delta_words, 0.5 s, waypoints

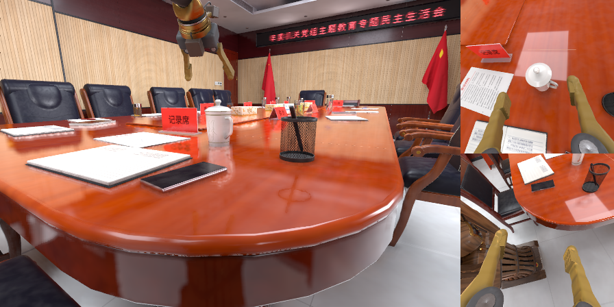R 225 -77 86, -58 68 44, 79 35 51, 100. L -55 -65 631, 15 69 71, 98 0 -21, 100. Camera 141, 0 23 97, 100 1 0

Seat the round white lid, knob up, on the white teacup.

done
